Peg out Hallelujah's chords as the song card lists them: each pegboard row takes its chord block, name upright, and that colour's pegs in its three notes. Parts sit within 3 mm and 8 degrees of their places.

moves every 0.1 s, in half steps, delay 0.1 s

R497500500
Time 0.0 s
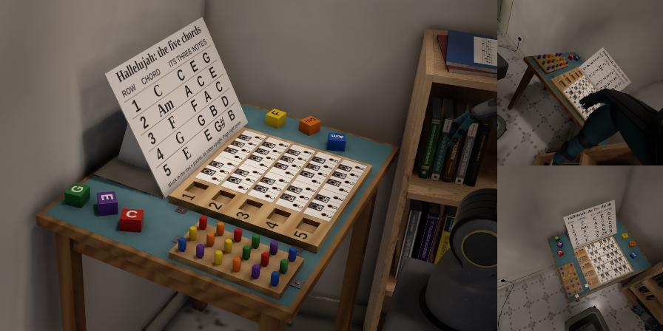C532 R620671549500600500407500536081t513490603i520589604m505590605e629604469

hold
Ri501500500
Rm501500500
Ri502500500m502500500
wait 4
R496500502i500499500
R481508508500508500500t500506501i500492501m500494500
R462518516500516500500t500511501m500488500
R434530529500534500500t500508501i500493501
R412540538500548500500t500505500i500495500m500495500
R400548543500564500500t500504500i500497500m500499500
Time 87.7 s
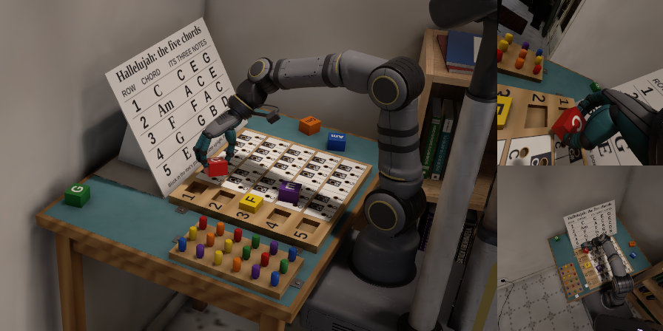C532 R494713591498599490413493451039t513513604i520565605m506565605e576648565

R466504482487422501500
R465508481488422499500
R463514480488424499500
R467524480491442499500
R475532483493462500500
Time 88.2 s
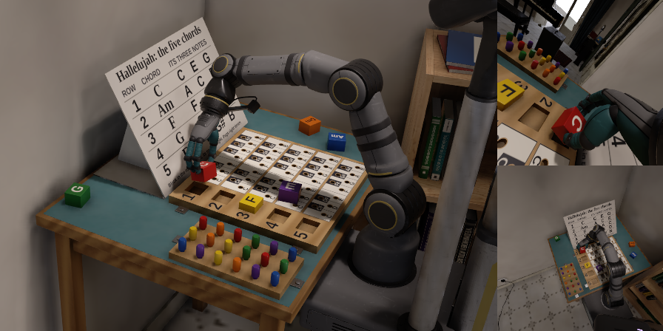C532 R488715587504598483446488416039t513513604i520565605m506565605e562655575

R485528490
hold
R497506501500498500500
hold
hold
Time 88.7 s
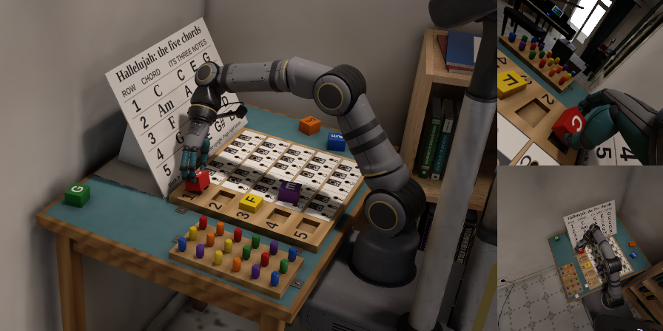C532 R485719586507598481457486411039t513513604i520565605m506565605e555660579

R500500500
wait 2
R501498498502500508500
R502498497505502518500
R505498496508502524500
R505500496506502526500
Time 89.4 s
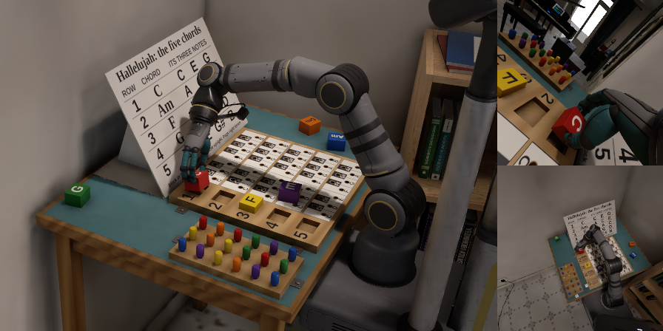C532 R485719585501599483457485411039t513513604i520565605m506565605e556659579

R504504498506502519500
R501506498
R500508500502500504500
R499508502
R498508506
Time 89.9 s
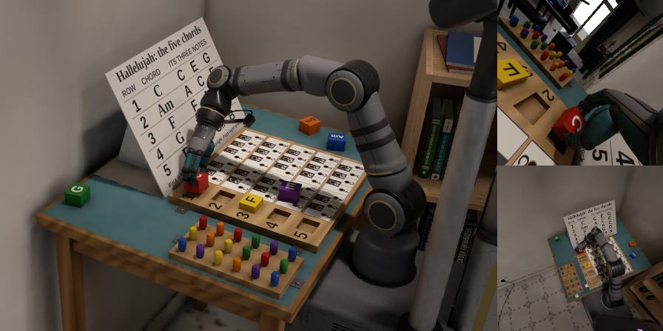C532 R485720585491599486458484411039t513513604i520565605m506565605e561656576

R498504511
R498504511503500502500
R498502506508500503500
R501504498517500507500
R503506492522500510500
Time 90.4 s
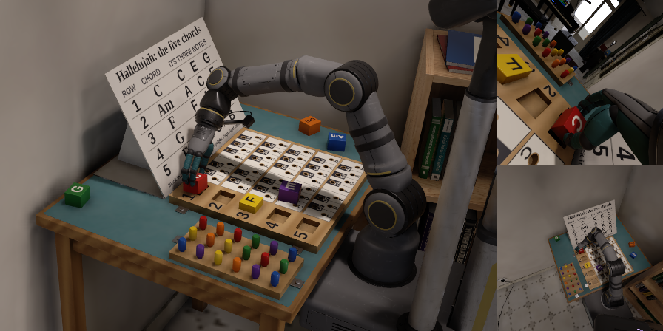C532 R485721586490599489458485410039t513513604i520565605m506565605e560656577

R505512489527500511500
R505516489525500510500
R501518491
R500520493t501517497i501493499m499493499
hold
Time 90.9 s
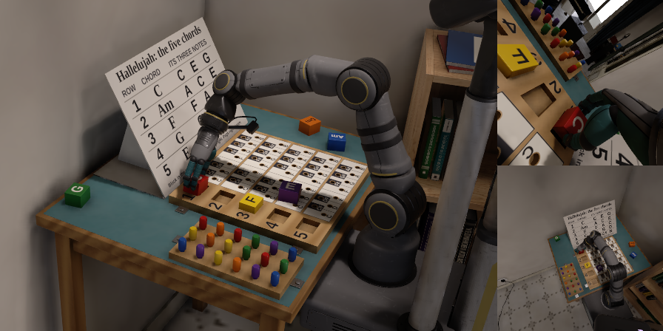C532 R485723585484599504459497409039t512512604i519564605m506563604e565652572

hold
hold
Ri499495499m500496499
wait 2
R499498497t503527494i499491499m500493499
R500488500500500500500t503528494m500492499
R502482501i500490499
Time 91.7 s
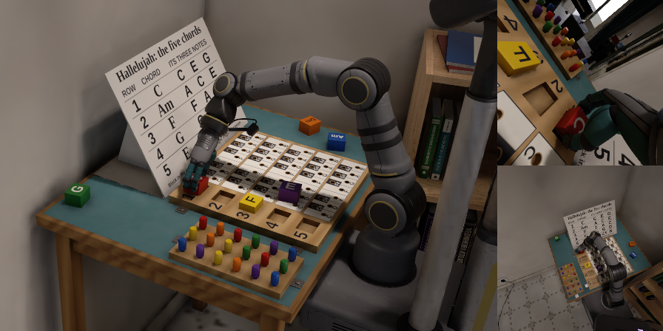C532 R485724585484599505459497409040t512511604i520564605m505563604e565652572

R501478503i499488498m500489497
R501482503
hold
hold
hold
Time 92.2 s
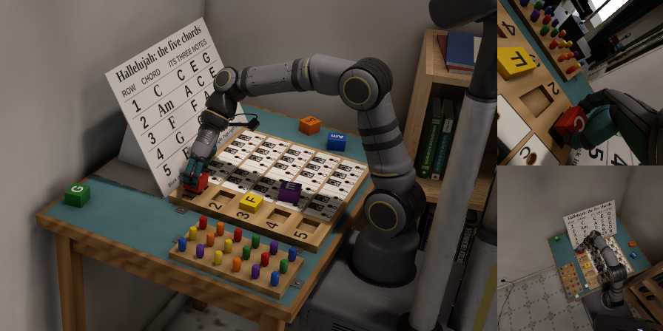C532 R485720585483599505459498409039t512514604i520566605m505565606e566652571

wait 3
R505480503500506500500
R512466508501514498500
R521460515504534498500
R527468521507554497500
R530480523508570496500
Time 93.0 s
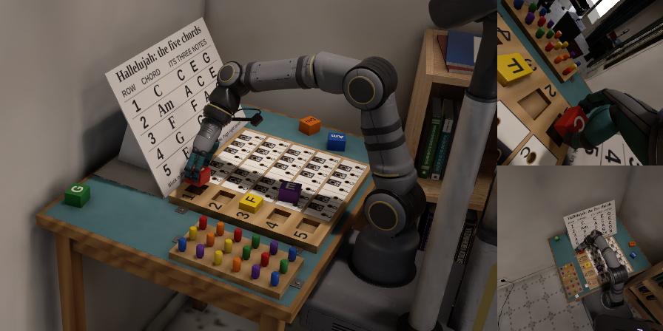C532 R488716587485599508449499414039t512514604i520566605m505565606e571649567

R529488522508578496500
R528494519508580496500
R526496518506580495500
R525498520507580493500
R524500521506580492500
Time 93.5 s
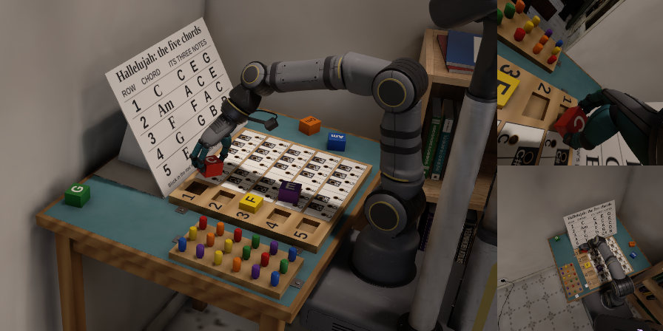C532 R494714591496598518412505453039t512514604i520566605m505565606e583646558

R524502521506580492500
R526504522503580492500
R527512524503580492500
R528520526501576491500
R523532523502556494500
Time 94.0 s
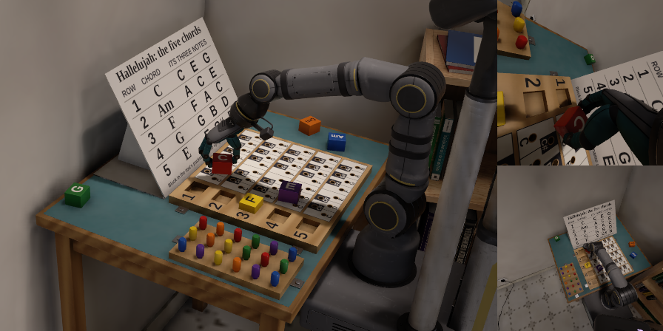C532 R499715595511598519401511501039t512514604i520566605m505565606e587646554

R518540517
R510534510501514498500
hold
hold
hold
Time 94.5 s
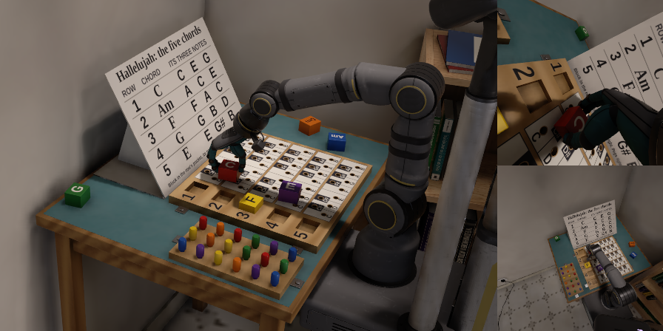C532 R503721598518597516404514526039t512514604i520566605m505565606e587646554

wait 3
R499504502
R499508502
hold
R500506500
R500504500
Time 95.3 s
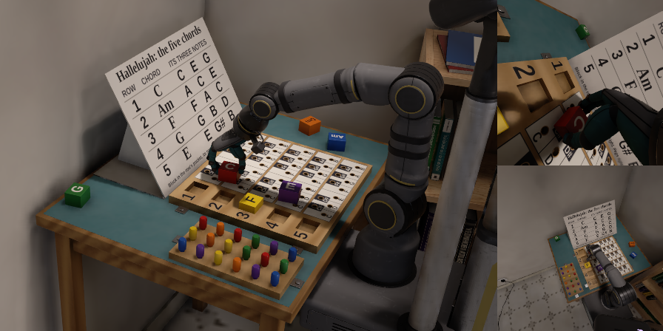C532 R503722598519597516404514526039t512514604i520566605m505565606e586646554

hold
hold
Rt503519496i499490499m499491498
R499500502t501507499i500497499m500497499
R499498502t500499500i500501500m500501500
R499496502t500499500i500501500
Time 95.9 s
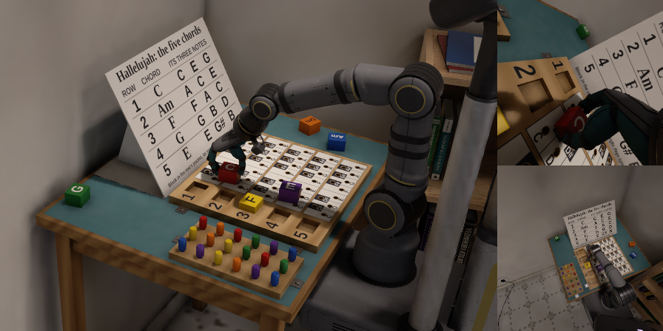C532 R503723598519597516404514526041t512513604i520566605m505565606e586646554

R500482500t500499500i500502500m500502500
R502468501498500503500i500501500m500501500
R503454502487504515500t500496500i500504500m500504500
R505448506476506527500t500491500i500509500m500509500
R507454507471506531500t500490500m500510500
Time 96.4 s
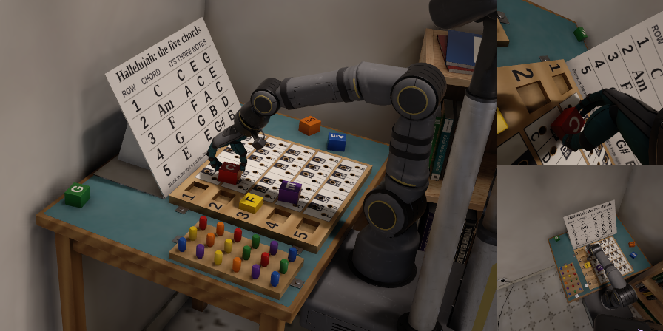C532 R503719598517598514404512526045t512511604i520569605m505568606e588646553

R507464507476504527500m500507500
R505480506486502517500
Rt500499500
hold
hold
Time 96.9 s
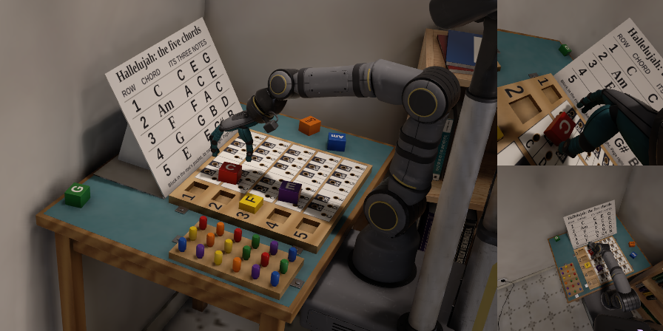C532 R504712598500600500404500528063t512501604i520577605m505577606e593646551

hold
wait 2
R500518500
R503536499t501503500i500497500m500497500
R503548499t501505500i500495500m500495500
R503548499
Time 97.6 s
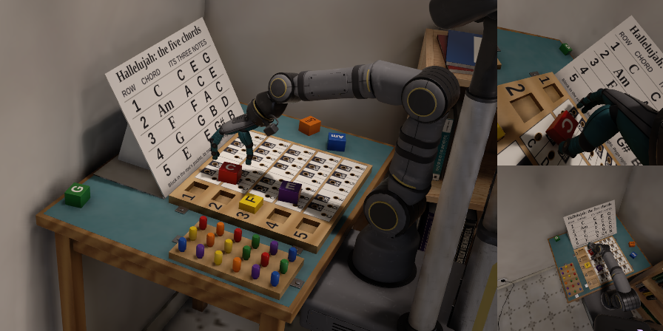C532 R504715598500600500404500528061t512502604i520576605m505576606e593646552

R500536500t500505500i500495500m500495500
R500524500t500505500i500495500m500495500
Rt500505500i500495500m500495500
Rt500504500i500495500m500495500
Rt500504500i500495500m500494500
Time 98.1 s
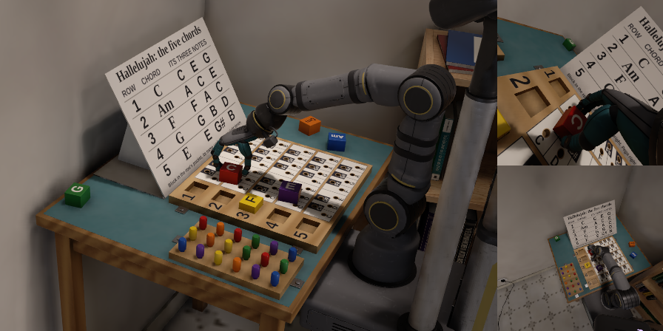C532 R504721598500600500404500528046t513510604i520568605m505568606e591646553

Rt500504500i500495500m500494500
Rt500499500i500495500m500494500
Rt500503500i499499500m500498499
R499494502t500511499i499497499m500496498
R499486502t501518498i499495499m500495498
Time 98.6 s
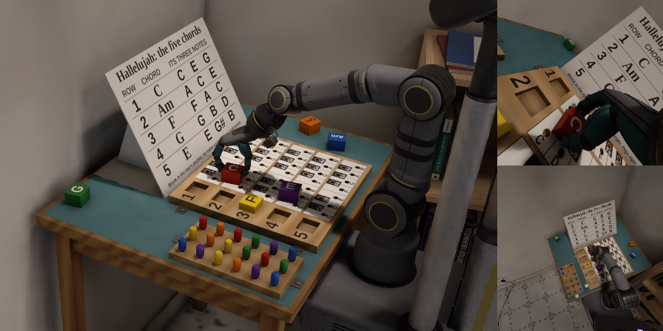C532 R504721598500600500404500528041t513510605i520564605m505564605e591646553

R496472499499496502500t501518497i499493499m500493498
R491460496499488502500t501518497i499491499m500491498
R481460489497468505500
R471468482494448505500
R465480481493432507500
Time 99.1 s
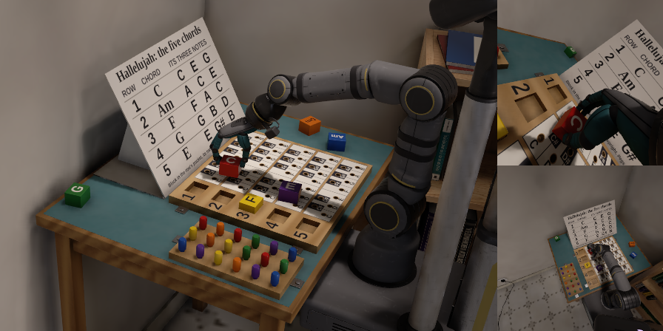C532 R503715597499600499402499519039t513513605i520564605m505564605e592646553

R465488481492424509500
R466494482490420508500
R468498483490420508500
R468498483489420505500
R470500484489422505500
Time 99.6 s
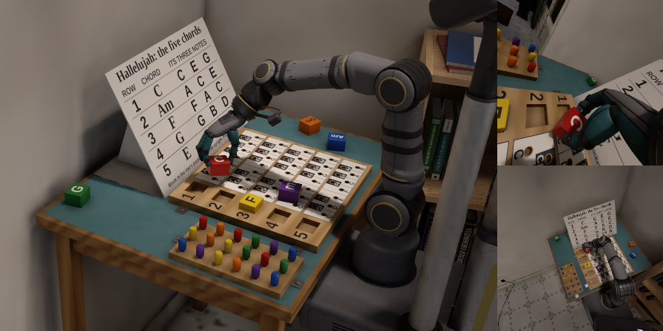C532 R496713592497600492406494466039t513513605i520564605m505564605e581646561

R468502483488422504500e419528559
R466504482487422501500
R463508480487422501500
R463514480488424499500
R466524482491442499500
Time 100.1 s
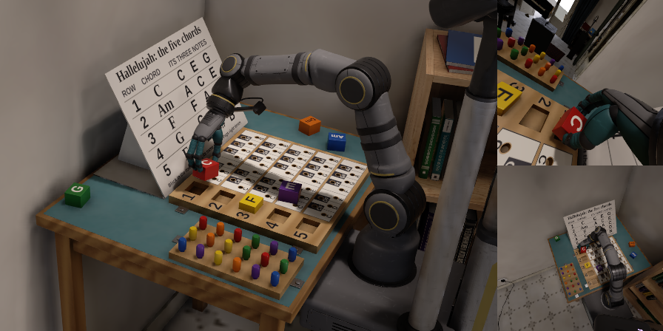C532 R488714588503599483442488419039t513513605i520564605m505564605e561654574

R474532485494462498500
R485528490
R493516495499492502500
R498506499
hold
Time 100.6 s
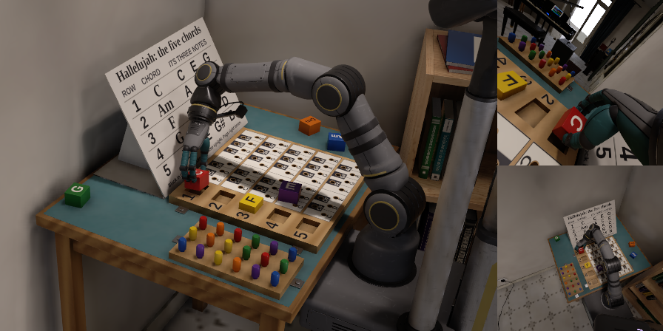C532 R485719586507598481457486411039t513513605i520564605m505564605e555660578

hold
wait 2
R498504499499502497500
R498508496498502496500
R498512496
R498510499
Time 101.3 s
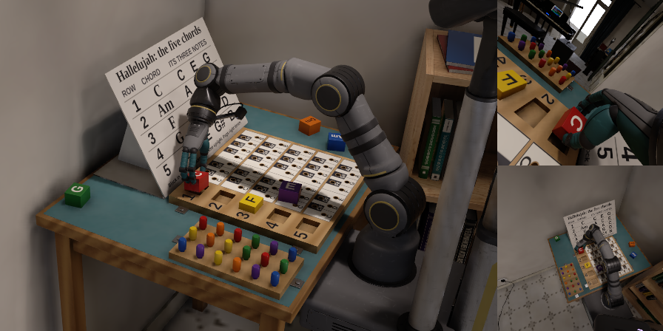C532 R485720585508598481456486411039t513513605i520564605m505564605e554660578

R498508503498500499500
R496504509
R496504509502500501500
R498502506508500503500
R501504498517500507500t500517497i500492499
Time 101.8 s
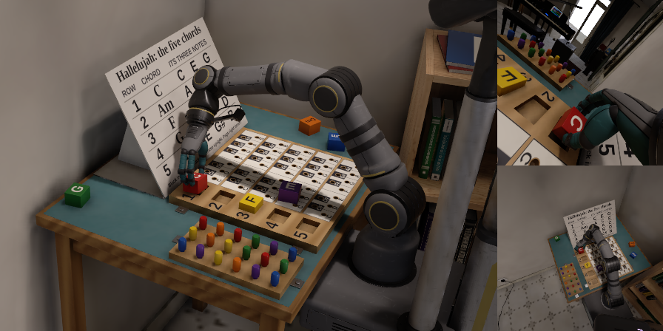C532 R484721586508598481456486411039t513513605i520564605m505564605e553661579

R505506493524500511500
R505512489527500511500
R504516491525500510500
R503518492518500505500
R500518493
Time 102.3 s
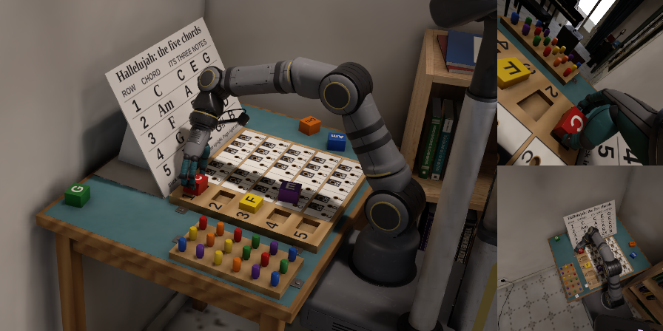C532 R485723585501600496456497410039t513512605i520564605m506563605e557657575

R499516494
hold
Ri500494499m499494499
hold
R499508497
hold
R499502497t502527494i499491498m500492498
R500494500t502529493m500491498
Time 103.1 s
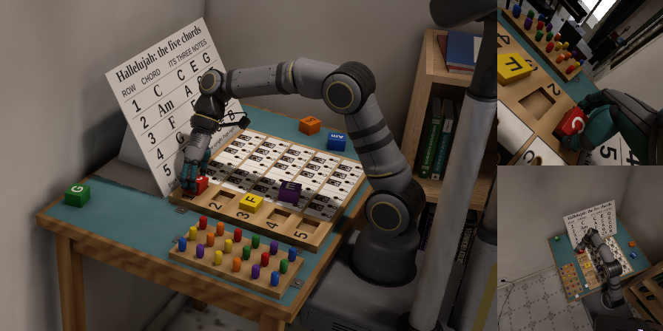C532 R485724585500600499456499410040t512510604i521562605m505562605e558655573

R500486500500500500500i499490498
R500480500m500490498
R501478503t502526494i498488498m500488497
hold
hold
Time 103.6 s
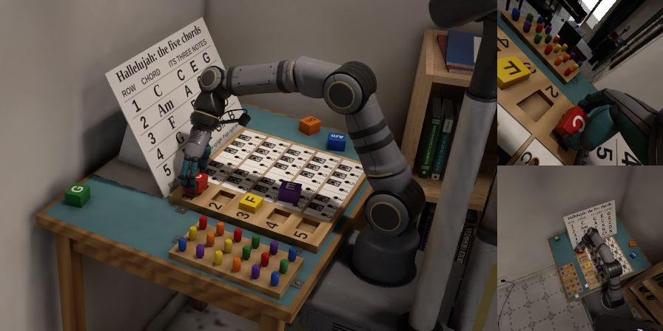C532 R485721585500600499456499410039t512513604i521564605m505564606e559655573

R500496500
hold
hold
Rt503525494i499487497m499487496
hold
hold
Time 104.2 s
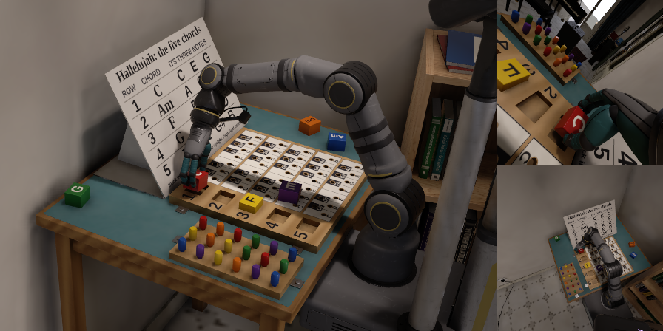C532 R485720585500600499456499410039t512512604i521564605m505564606e559655573

R504482505500506500500
R510468510500514500500
R520462516503534499500
R530470520506554499500
R532480524508568496500
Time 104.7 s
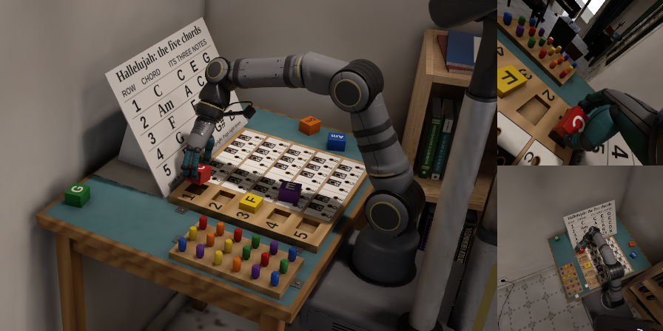C532 R487716586500600500447500415039t512512604i521564605m505564606e562653572

R534488525508576496500
R530494523508578496500
R529496522508578496500
R527498521506578495500
R527500521506578492500t504526494
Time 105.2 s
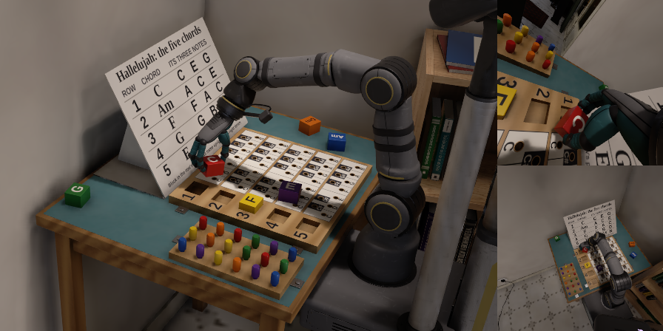C532 R493714591505600504411506454039t512512604i521564605m505564606e575647564

R527502524506578492500
R527506524506578492500
R529512525505578493500
R531520526503576492500
R526532522501556496500
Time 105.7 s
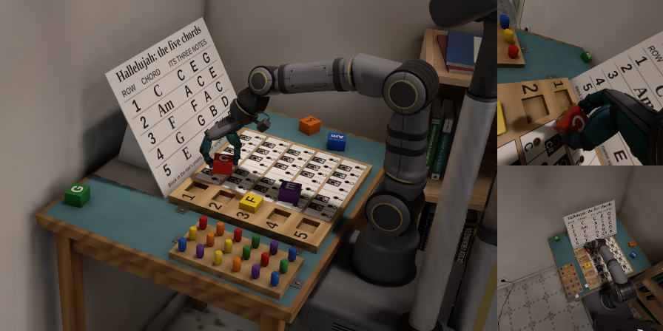C532 R500716596513599502402513512039t514512604i521564605m505564605e586646557

R520540516
R510534510
R505520506501504498500t501526494
hold
R500502500
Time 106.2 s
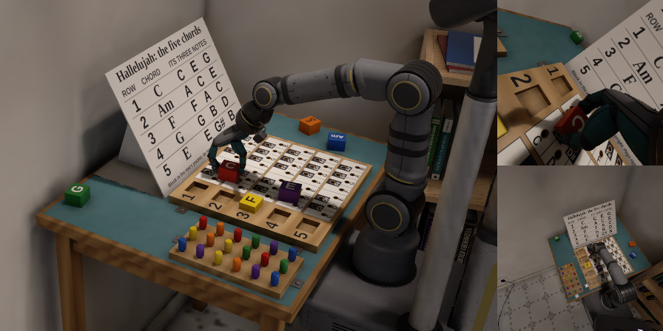C532 R503722598514599500404514526039t514512604i521564605m505564605e586646557

hold
hold
hold
R499504502
R499506502
R499508502
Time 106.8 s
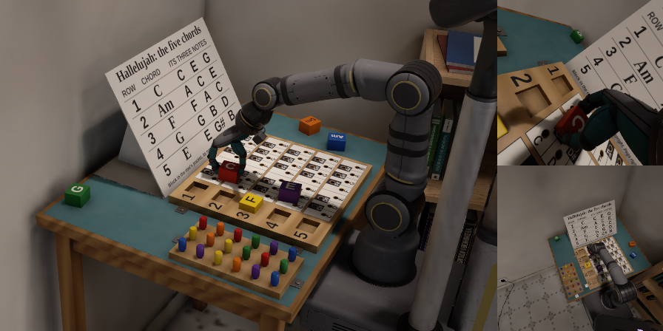C532 R503722598515599500405514526039t514512604i521564605m505564605e586646557

hold
R500504500
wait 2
Rt501519497i499490499m500491498
R501500503t500507499i500497499m500497499
R501498503t500499500i500501500m500501500
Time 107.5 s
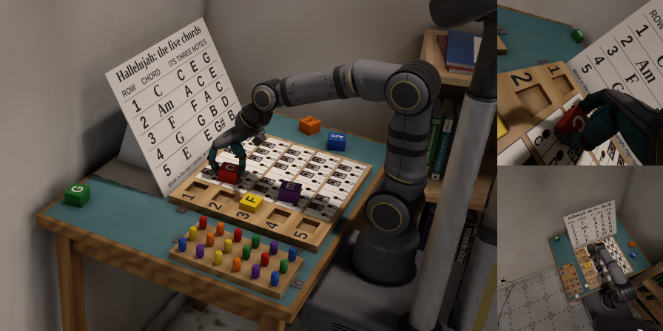C532 R503723598515599500405514526040t513512604i521564605m505564606e585646557

R501496503t500499500i500501500m500501500
R500484500t500498500i500502500m500502500
R500470500501500503500i500501500m500501500
R502452501498498513500t500496500i500504500m500504500
R506442502499496523500t500492500i500509500m500509500
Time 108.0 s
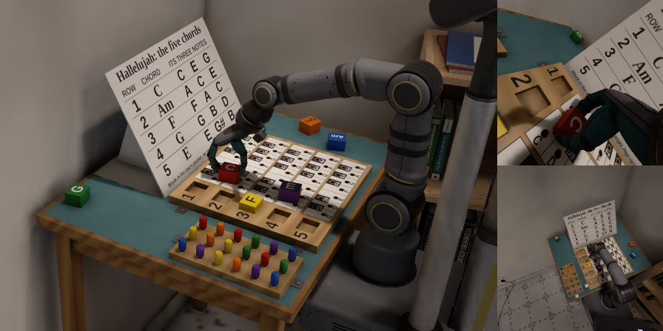C532 R503720598514599500404514526045t513509604i521567605m505567606e586646557

R509450504499496526500t500492500i499510500m500510500
R508466503500496522500
R505482503
R502494501
hold
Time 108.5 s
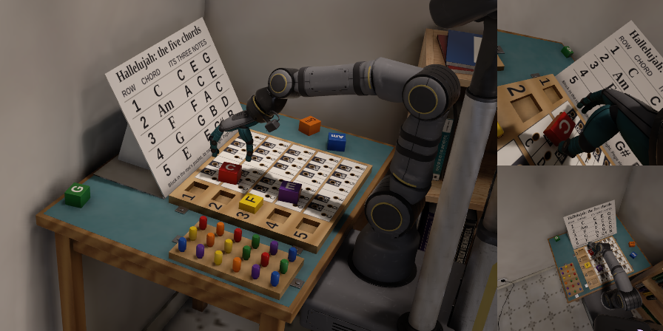C532 R504712598500600500403500524063t513501604i520577605m505577606e593646554

hold
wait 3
R500518500500504500500
R503534499500506500500t500504500i500497500m500498499
R503546499t500507500i500495500m500495499
R503546499i500495500m500495500
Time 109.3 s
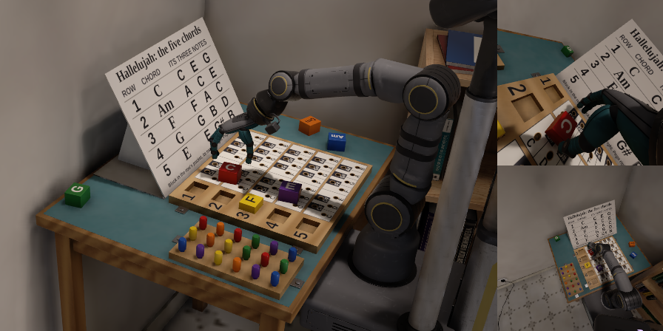C532 R504714598500600500403500525063t513502604i520577605m505576605e593646554

R500536500t500506500i500495500m500495500
R500524500t500505500i500495500m500495500
Rt500505500i500495500m500495500
Rt500505500i500495500m500495500
Ri500495500m500495500
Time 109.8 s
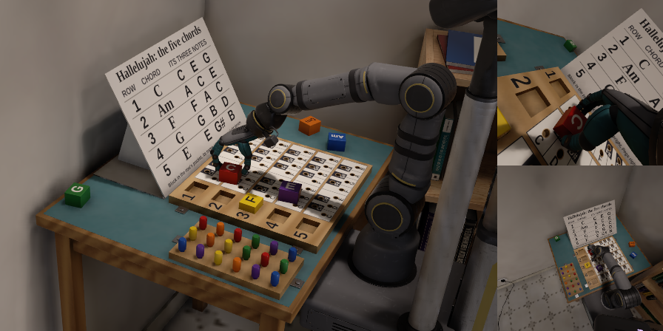C532 R504721598500600500404500526046t513510604i520569605m505569605e592646554

R499500502t500504500i500495500m501495500
Rt500503500i500499500m500499500
Rt500510499i500497499m500497499
R499494502t501516497i499494499m500495498
R499486502t501517497i499493499m500493498
R496472499500496500500t501517497i499491499m500491498
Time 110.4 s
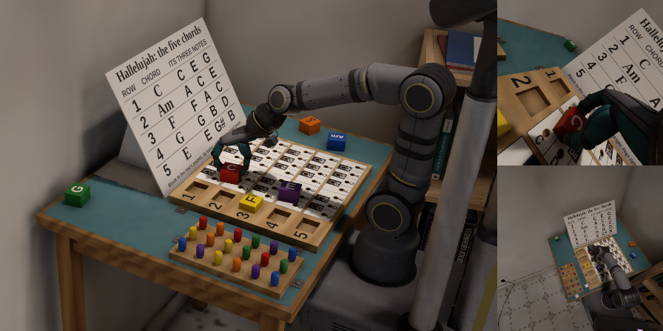C532 R504721598500600500404500526040t513514604i520566605m505566605e592646555

R492460494499490502500
R481460489495470504500
R472468484494448505500
R466480482493430507500
R465488481493424507500
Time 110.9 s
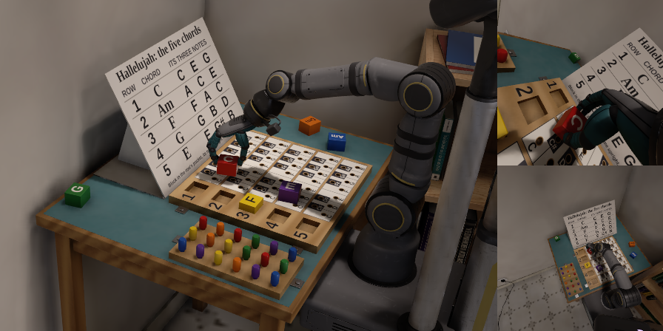C532 R501714596499600498400499508039t513514604i520565605m505565605e591646555

R466494482490422508500
R466498482490422508500
R468498483488422507500
R468500483489422505500
R468502483488422504500
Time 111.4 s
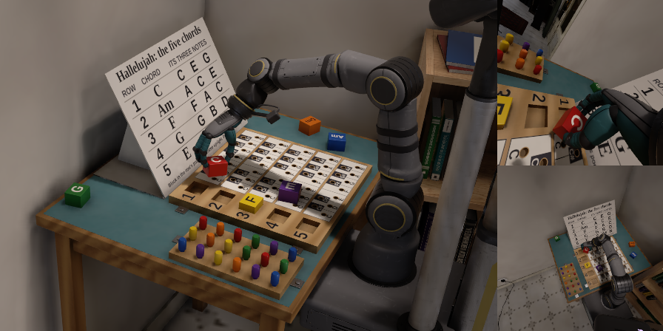C532 R494713592497599490411493456039t513514604i520565605m505565605e578647562

R466504482487422501500
R463508480487422501500
R463514480488424499500
R467526480491442499500
R476532486494462498500
